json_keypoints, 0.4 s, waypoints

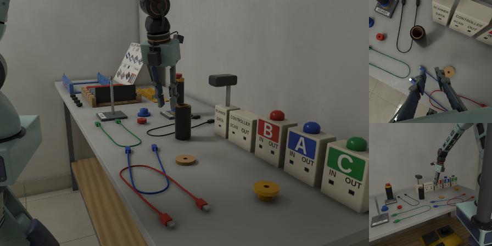R 460 190 1024, 13 21 -97, 83 -56 -1, 30. Base. Camera 330 -764 1244, 18 94 -29, 98 -19 0
{"arm": {"points": [444.0, 165.6, 1140.1, 439.4, 204.3, 1023.9, 480.6, 176.1, 1023.6]}, "base": [0.0, 0.0, 0.000]}

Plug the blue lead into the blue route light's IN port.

{"arm": {"points": [426.1, 172.8, 1087.9, 408.7, 219.1, 975.7, 457.9, 210.5, 975.7]}, "base": [-0.1, 0.1, 0.000]}
